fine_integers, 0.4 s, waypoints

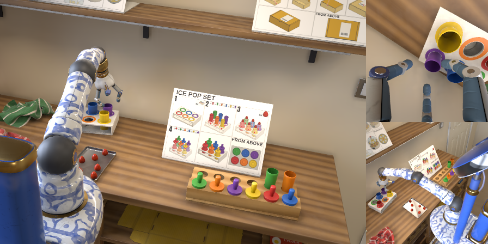R 757 133 135, 32 -7 -95, -6 99 -10, 68, tips 0 -42 146, 36 21 146, -36 21 146. Base. Camera -799 -525 957, 86 17 -48, 23 -97 8
75733,13254,13496,-1110,28166,-1246,6795,0,-4197,14602,3628,2105,14649,-3649,2081,14621,0,0,0

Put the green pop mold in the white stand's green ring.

67674,-231,16464,1459,27963,-1547,6836,0,-4210,14599,3660,2113,14648,-3620,2084,14620,8,11,1
